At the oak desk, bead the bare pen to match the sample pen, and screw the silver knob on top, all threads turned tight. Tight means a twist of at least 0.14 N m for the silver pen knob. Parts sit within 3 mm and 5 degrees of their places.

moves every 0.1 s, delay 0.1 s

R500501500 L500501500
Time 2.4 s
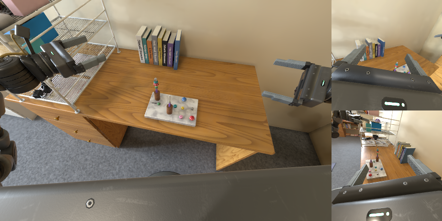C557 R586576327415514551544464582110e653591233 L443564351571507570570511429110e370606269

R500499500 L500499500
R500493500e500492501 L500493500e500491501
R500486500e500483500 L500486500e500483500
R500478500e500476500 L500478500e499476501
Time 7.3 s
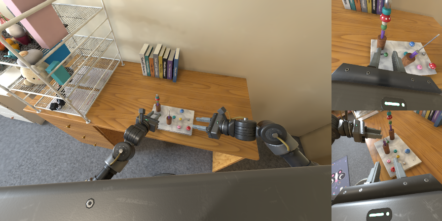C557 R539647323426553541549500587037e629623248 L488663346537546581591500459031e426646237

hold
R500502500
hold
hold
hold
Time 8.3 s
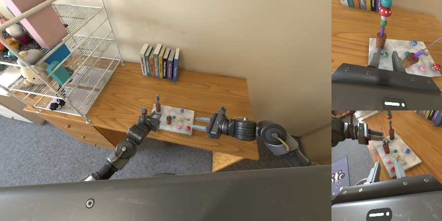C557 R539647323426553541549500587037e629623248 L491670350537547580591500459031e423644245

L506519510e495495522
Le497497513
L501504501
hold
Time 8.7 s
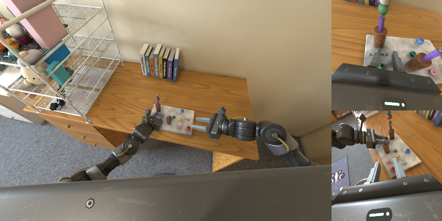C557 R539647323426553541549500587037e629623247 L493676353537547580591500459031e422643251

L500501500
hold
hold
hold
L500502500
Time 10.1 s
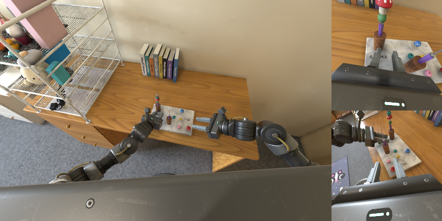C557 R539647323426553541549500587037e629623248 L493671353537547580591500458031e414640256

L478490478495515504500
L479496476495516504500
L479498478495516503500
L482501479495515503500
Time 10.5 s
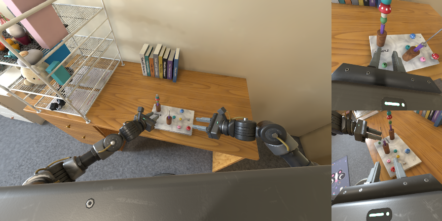C557 R539647323426553541549500587037e629623247 L484667343550555567579501439031e396632258

L484501482496511502500
L487502485497508501500
L492501491
L497501497499502501500
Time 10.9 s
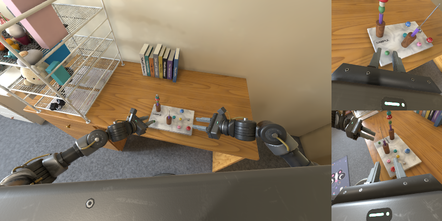C557 R539647323426553541549500587037e629623247 L479667337556558559572500431031e387627258

hold
hold
hold
L504506503
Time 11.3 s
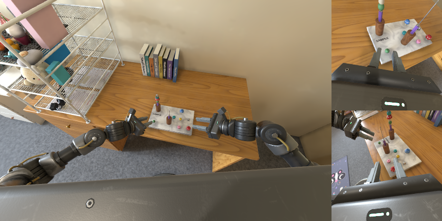C557 R539647323426553541549500587037e629623247 L478667337556559558572500430031e387627259

L509512506
L514518509
L515521510
L512519509
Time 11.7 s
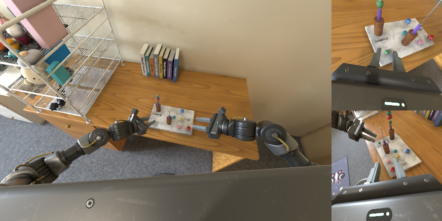C557 R539647323426553541549500587037e629623247 L482672340556559558571500430031e393630261

L508515507
hold
L502504501
hold
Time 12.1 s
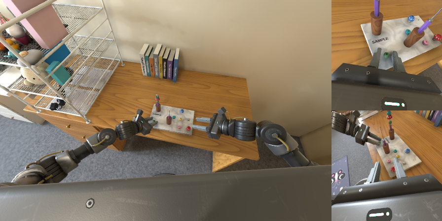C557 R539647323426553541549500587037e629623247 L485676342556559558572500430031e396631262

hold
hold
L499501499500500499481
hold
hold
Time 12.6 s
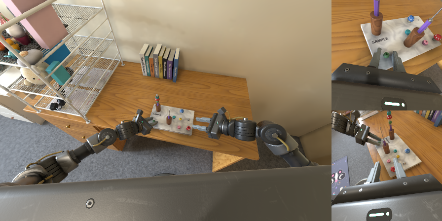C557 R539647323426553541549500587037e629623247 L485676342557558558572500430023e396631261

hold
hold
hold
L500501500500500500495
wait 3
L500495500
L500486500
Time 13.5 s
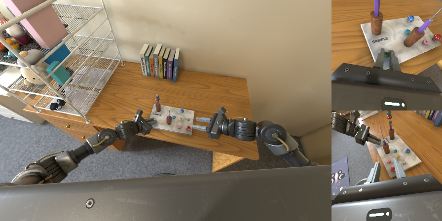C557 R539647323426553541549500587037e629623247 L485676342557558558572500430015e395631261

L502473500500501500500
L505462500500502500500
L509453500500503500500
L516452499500504500500
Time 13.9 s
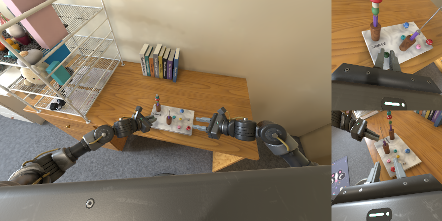C557 R539647323426553541549500587037e629623248 L486664342558558557570500429015e393627266

L523454499499504500500
L531457499499504500500
L534463498500504501500
L535470498500504500500
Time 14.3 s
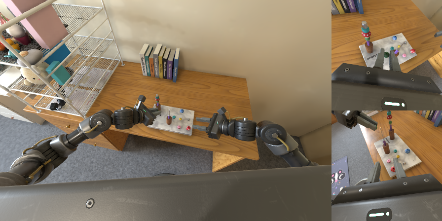C557 R539647323426553541549500587037e629623247 L496645342561558554567500426015e398622280

L530481498500503500500
L523493499
L514502499500501500500
L506503499
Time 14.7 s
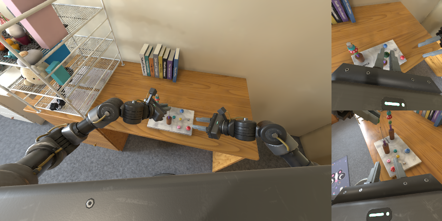C557 R539647323426553541549500587037e629623247 L507639341562559552564500423015e405621286

hold
hold
hold
hold
L500503500
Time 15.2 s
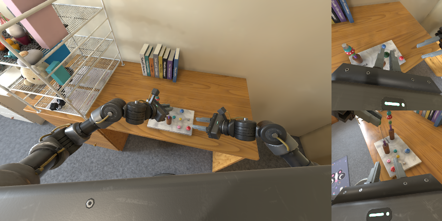C557 R539647323426553541549500587037e629623247 L508639341562558552564500423015e406621286

L499504500
L499506500
L499507500
L500507499
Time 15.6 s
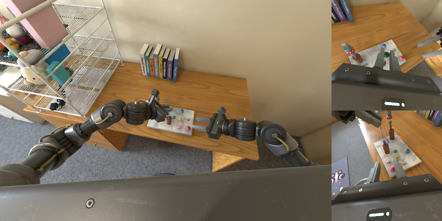C557 R539647323426553541549500587037e629623247 L508641341562559552564500423015e406622285

L500506499
L500506500
L500507500
L500507500
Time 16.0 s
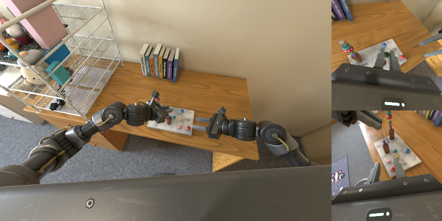C557 R539647323426553541549500587037e629623247 L508643341562559552564500423015e406623284

L500507500
L500508500
L500508500
L500507500
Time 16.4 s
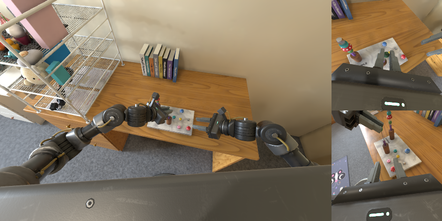C557 R539647323426553541549500587037e629623247 L508645341562559552564500423015e406625282

L500507500
L500507500
L500507500
L500508500e502504496
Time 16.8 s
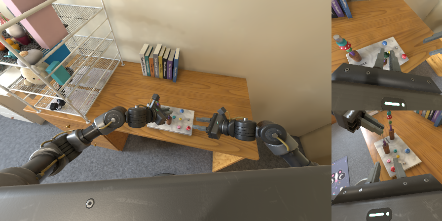C557 R539647323426553541549500587037e629623247 L508648341562559552564500423015e406625281

L500508500e502504496
L500507499e501503497
L500506500e500502498
L500507500e501502497
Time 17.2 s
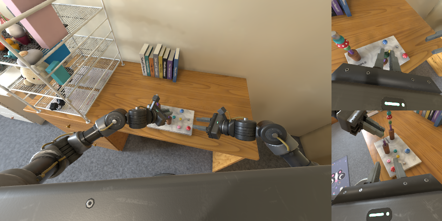C557 R539647323426553541549500587037e629623248 L508650341562559552564500423015e406627279

L500507500
L500507500
L500508500
L500508500
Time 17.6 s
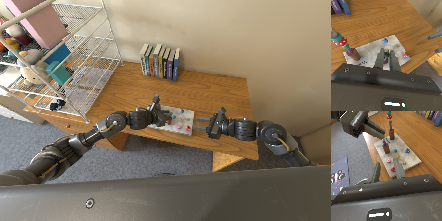C557 R539647323426553541549500587037e629623248 L508653341562559552564500423015e406628278

L500507499
L500506500
hold
L500503500
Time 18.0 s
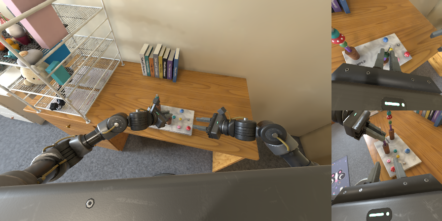C557 R539647323426553541549500587037e629623248 L508655341562558552564500423015e407628277

R500501500
hold
L500501500500500500500
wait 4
R500508500500503499505 L500501500500500500517
R500515501499506499500
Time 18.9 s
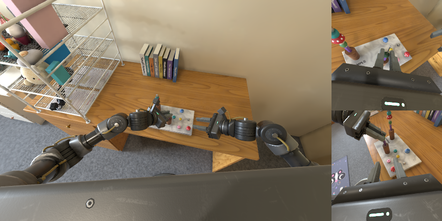C557 R539647323426553542549500587037e629623247 L508654341563558552564500423015e406628277

R500521501498509498500
R500524502497512497500 L499500499
R499526502497515496500 L493496495
R499526502497515496500 L484492489500501500500
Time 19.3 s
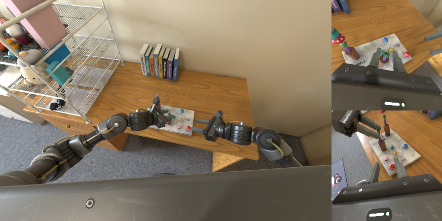C557 R539657324436557551563501578042e622629240 L507654340562558552564500423032e405628276

R498523502497514496500 L471488481500504499500
R498521502498512497500 L460487477501506498500
R497518503498510497500 L453488475501508498500
R498515503499507498500 L453489474502509497500
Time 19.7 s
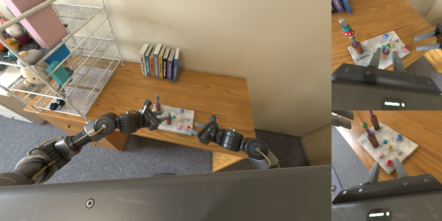C557 R538664325447561558574501567042e612635232 L495649333566557549560500420032e389623271

R499509502 L455490476502509497500
L460492479501507498500
L469494483501505499500
L479496488501503499500
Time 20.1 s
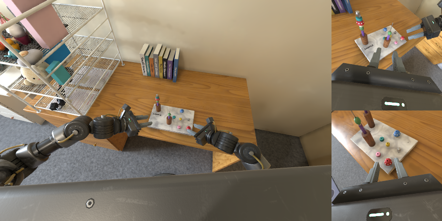C557 R538667325450562560577500564042e609636231 L478645324572554543551500414032e372613261

L490499494500502499500
L496500498
hold
hold
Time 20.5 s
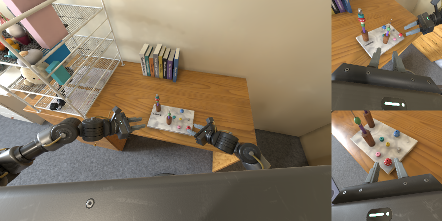C557 R538667325450562560577500564042e609636231 L474644321574553541549500413032e369611259

hold
R498505503
R495511506
R492516509
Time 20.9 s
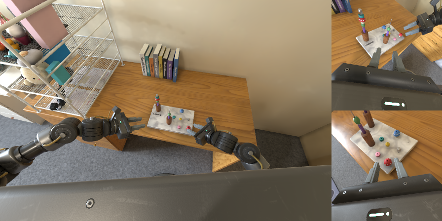C557 R537669327450562560577500564042e608637231 L474644321574553541549500413032e369611259

R491519511
R493516510
R495513506499500499500
R497507503
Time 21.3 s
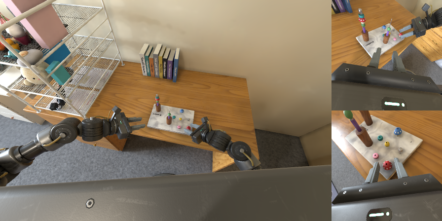C557 R534675330450563560577500564042e603639233 L474644321574553541549500413032e369611259

hold
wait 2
R501501500500500500481
hold
hold
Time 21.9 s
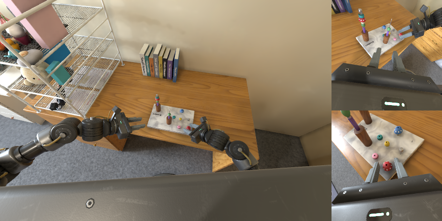C557 R534675331450563560577500564037e603640234 L474644321574553541549500413032e369611259

hold
R500501500500501500494
R500500500e496501497
R499492500
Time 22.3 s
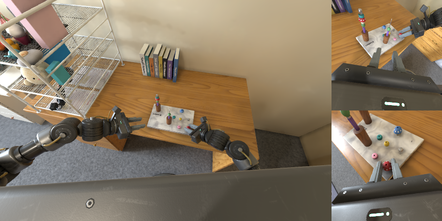C557 R534675330451563560577500563026e602640233 L474644321574553541549500413032e369611259

R497482500501499500500
R491471502
R483464504500498500500
R477460506499497500500
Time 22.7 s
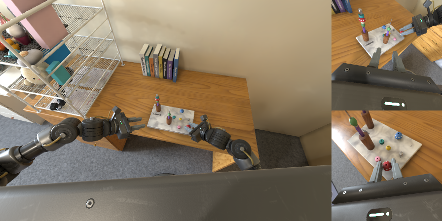C557 R531667331450563560577499564026e603640239 L474644321574553541549500413032e369611259

R474459507499496500500
R473460508500496500500
R472461509500496500500
R470462510499496500500
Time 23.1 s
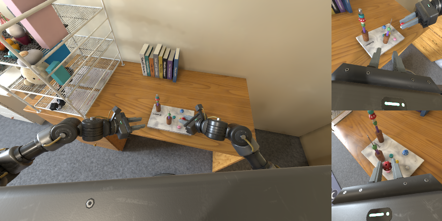C557 R521650334448563558574499568026e602637260 L474644321574553541549500413032e369611259

R470465512499497500500
R471474515499497500500e487473569
R473484515e486478551
R481498512500498500500e489491522
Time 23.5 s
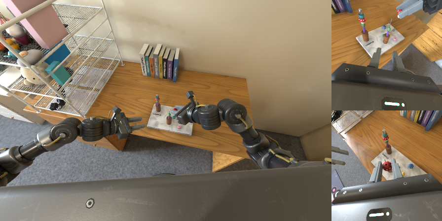C557 R508636339445563555571500570026e597628286 L474644321574553541549500413032e369611259

R490508507e492504499
R497510503e497507491
Re499503495 L501501500
R500502500
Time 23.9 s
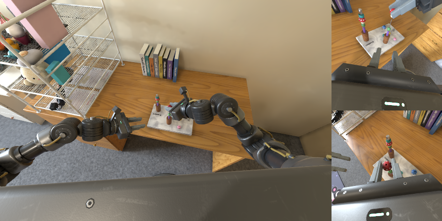C557 R505638342445563555570500571026e595629285 L474644321574553541549500413032e369611259

hold
hold
hold
R500503499
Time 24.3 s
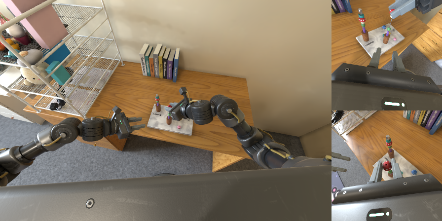C557 R505638341445563555570500571026e595630285 L474644322574553541549500413032e369611259

R500505499
R500507500
R500507500
R500506500
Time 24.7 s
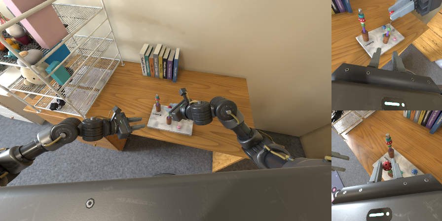C557 R505640341445563555570500571026e595631282 L474644321574553541549500413032e369611259

R500506500
R500507500
R500508500
R500507500
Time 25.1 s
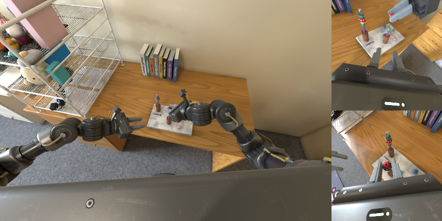C557 R505642341445563555570500571026e595633280 L474644321574553541549500413032e369611259

R500507500
R500507500
R500508500
R500508500
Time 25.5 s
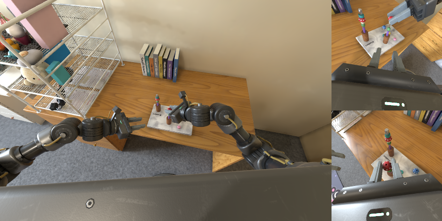C557 R505645341445563555570500571026e595634277 L474644321574553541549500413032e369611259

R500508500
R500507500
R500507500
R500507500e498503495
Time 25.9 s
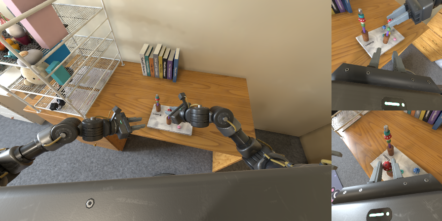C557 R505647342445563555570500571026e595635274 L474644322574553541549500413032e369611259

R500508499e498503494
R500507500e498503495
R500507500e499502496
R500506500e499501497
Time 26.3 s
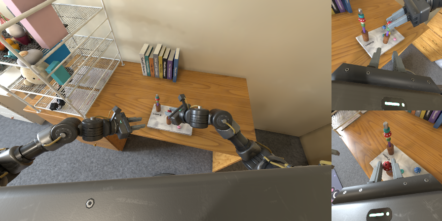C557 R505649342445563555570500571026e594636272 L474644322574553541549500413032e369611259

Re500500498
hold
R501504500
hold
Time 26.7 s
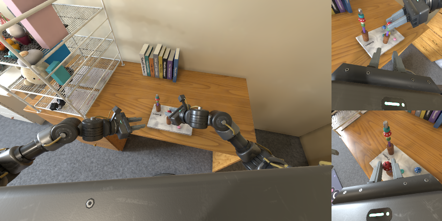C557 R505650342444562555570500571026e594637271 L474644322574553541549500413032e369611259

R500502500500500500500
hold
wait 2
R500501500
hold
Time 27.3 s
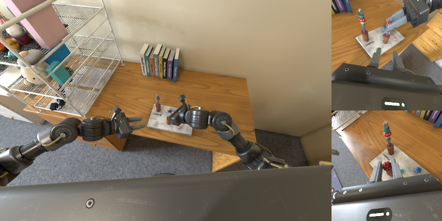C557 R505650341444562555570500571026e594637271 L474644322574553541549500413032e369611259

hold
hold
R500501500500500500517
hold
